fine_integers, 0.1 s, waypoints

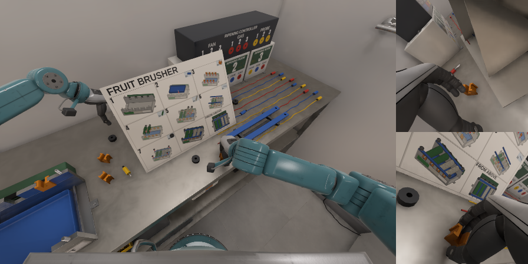R 414 -98 866, 0 0 -100, 100 3 0, 31, tips 15 24 124, 21 70 125, 4 70 126. L 553 306 934, 0 0 -100, -66 75 0, 64, tips 15 -7 125, 21 -85 126, 4 -88 125. Base. Head 0 52. Camera 142 0 1360, 62 0 -78, 0 -100 0
41421,-9782,86634,-21868,-22552,0,3138,1518,2359,12430,2112,6982,12542,416,7012,12553,55331,30647,93415,11160,-29347,-53,6379,1480,-734,12465,2078,-8463,12555,403,-8764,12530,0,0,0,-15,9009

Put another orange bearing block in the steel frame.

41399,-9785,86650,-21891,-22563,-78,1959,1521,2933,12428,2111,6308,12542,417,6238,12553,58197,27555,91863,6118,-30781,-48,3910,1476,-2091,12465,2077,-7539,12540,403,-7252,12530,-17,20,2,-65,8993
